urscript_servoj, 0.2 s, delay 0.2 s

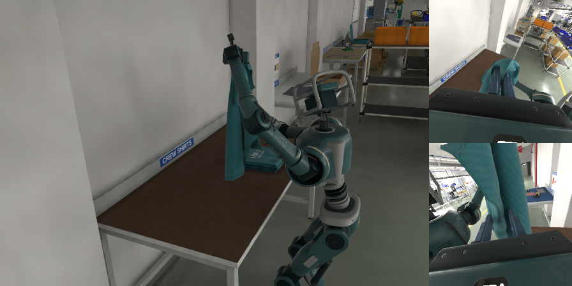R joints 70 28 -28 86 -44 80 -42, 439 -65 1288, -31 95 -1, 95 31 1, 35. L joints 142 28 -80 53 -32 76 -20, 416 63 1559, 25 -92 -30, -96 -26 0, 4. Torso joints 379. Base. Camera -243 1630 1829, 43 -83 -37, -90 -44 -5
servoj([1.2241, 0.4821, -0.4813, 1.4941, -0.7601, 1.3992, -0.7316]) # right
rq_move(174) # right
servoj([2.4764, 0.4908, -1.3963, 0.9194, -0.5574, 1.3264, -0.3448]) # left
rq_move(245) # left
set_torso([0.379])
set_base([0.000, 0.000, 0.0000])

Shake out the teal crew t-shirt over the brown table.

rq_move(220) # right
servoj([2.4766, 0.4922, -1.3962, 0.9212, -0.5576, 1.3241, -0.3441]) # left
rq_move(255) # left
